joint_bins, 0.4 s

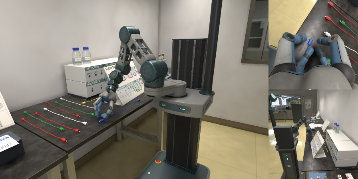R joints 22 79 37 133 -44 20 13, 390 -308 829, 68 10 -73, -12 -96 -24, 44, tips 0 -40 158, 29 0 156, 0 23 155, -11 0 146. Torso joints 577. Base. Camera 1008 367 1250, -78 -55 -29, -57 82 -2

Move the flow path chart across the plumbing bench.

142 140 70 141 112 177 145 96 128 128 128 128 128 128 128 130 129 128 128 128 128 128 128 128
